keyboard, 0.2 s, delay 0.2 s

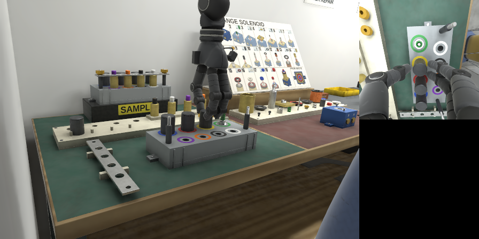R 80 168 682, 0 100 0, 43 0 -90, 39, tips 0 -31 176, 15 30 178, -15 30 178. Base. Camera 268, 1 28 96, 100 -4 0

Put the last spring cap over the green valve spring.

> a1 r10
